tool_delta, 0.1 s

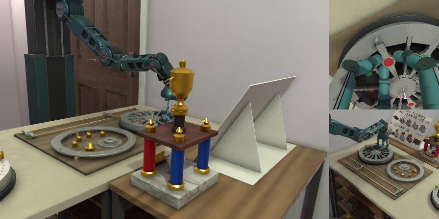R 37 303 1056, -5 100 2, -100 -5 4, 18, tips 0 -12 154, 23 13 154, -11 7 154. Base. Camera 353, 1 24 97, 100 -5 0

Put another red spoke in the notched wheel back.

R500500501500500500486t500503499i495497498m504497498 B500500500
